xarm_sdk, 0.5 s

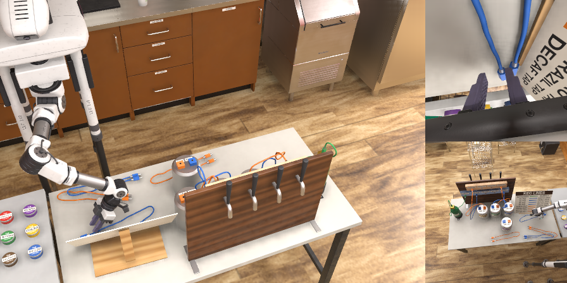R 659 41 779, 9 -61 -78, 99 14 1, 29. Base. Camera 1899 95 2450, -66 26 -71, 36 93 1
arm.set_servo_cartesian([658.5, 41.0, 779.4, 179.6, 38.4, 97.9])
arm.set_gripper_position(226)
base.move(0.0, 0.0, 0.0)

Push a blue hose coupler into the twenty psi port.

arm.set_servo_cartesian([647.8, 36.2, 758.1, 179.4, 37.9, 97.8])
base.move(0.0, -0.1, 0.0)
